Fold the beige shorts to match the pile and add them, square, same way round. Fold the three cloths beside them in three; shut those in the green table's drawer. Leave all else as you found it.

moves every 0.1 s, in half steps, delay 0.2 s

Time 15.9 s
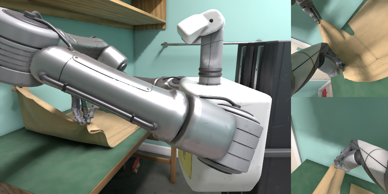C514 R368534449472593475410484541000t517540635i526553635m510556636r489551631e458539502 L446561413491597476593500464000t517461634i526448635m508448636r489448632e451500329

Rt507548473 Lt506458477 B469441501
Rt507548473 Lt506458477 B469441501
Rt507548473 Lt506458477 B470443500
Rt507548473 Lt506458477 B473448500
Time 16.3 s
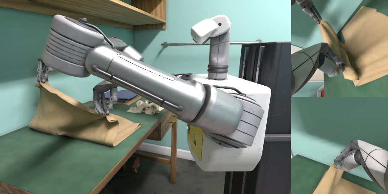C514 R380533472472593475410484541000t517540635i526553635m510556636r489551631e469539523 L459561436491597476593500464000t517461634i526448635m508448636r489448632e463500351

Rt507548473 Lt506458477 B477456500
Rt507548473 Lt506458477 B481465501
Rt507548473 Lt506458477 B487477500
Rt507548473 Lt506458477 B494489500
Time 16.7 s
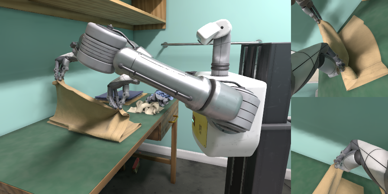C514 R390534492472593475410484541000t517540635i526553635m510556636r489551631e480539545 L468562455491597476593500464000t517461634i526448635m508448636r489448632e474500373

Rt507548473 Lt506458477
Rt507548473 Lt506458477
Rt507548473 Lt506458477
Rt507548473 Lt506458477
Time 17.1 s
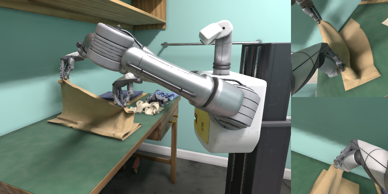C514 R392534496472593475410484541000t517540635i526553635m510556636r489551631e484539551 L471562460491597476593500464000t517461634i526448635m508448636r489448632e477500379

Rt507548473 Lt506458477
Rt507548473 L502498499t506458477
Rt507548473 Lt506458477
Rt507548473 Lt506458477
